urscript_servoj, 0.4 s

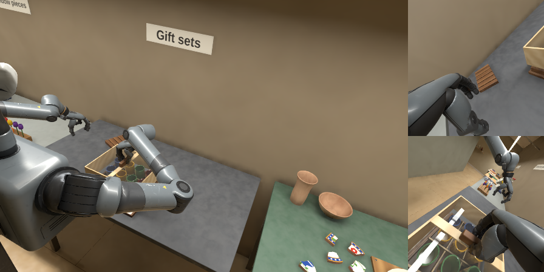R joints 48 47 -48 114 84 -67 -23, 491 1 994, -1 3 -100, 2 100 3, 10, tips 16 33 123, 25 59 124, 6 60 125, -14 43 56. L joints 26 95 -41 118 66 -40 34, 564 365 1000, 1 1 -100, -98 19 -1, 60, tips 16 -8 123, 27 -85 124, 6 -85 124, -13 -40 66. Torso joints 706. Base. Camera -206 -624 1737, 80 27 -53, 39 -91 12
servoj([0.8414, 0.8151, -0.8434, 1.9983, 1.4667, -1.1658, -0.4045]) # right
rq_move(228) # right
set_thumb([0.016, 0.033, 0.123]) # right
set_index([0.025, 0.059, 0.124]) # right
set_middle([0.006, 0.060, 0.125]) # right
set_ring([-0.014, 0.043, 0.056]) # right
servoj([0.4605, 1.6521, -0.7214, 2.0572, 1.1515, -0.6964, 0.5975]) # left
rq_move(96) # left
set_thumb([0.016, -0.008, 0.123]) # left
set_index([0.027, -0.085, 0.124]) # left
set_middle([0.006, -0.085, 0.124]) # left
set_ring([-0.013, -0.040, 0.066]) # left
set_torso([0.706])
set_base([0.000, 0.000, 0.0000])

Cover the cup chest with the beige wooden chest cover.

servoj([0.8217, 0.8090, -0.8592, 1.9890, 1.4466, -1.1461, -0.4216]) # right
rq_move(255) # right
set_thumb([0.019, 0.056, 0.114]) # right
set_index([0.024, 0.047, 0.119]) # right
set_middle([0.006, 0.048, 0.119]) # right
set_ring([-0.013, 0.042, 0.057]) # right
servoj([0.4590, 1.6544, -0.7209, 2.0594, 1.1503, -0.6948, 0.5995]) # left
set_thumb([0.017, -0.008, 0.123]) # left
set_middle([0.006, -0.084, 0.124]) # left
set_ring([-0.013, -0.041, 0.066]) # left
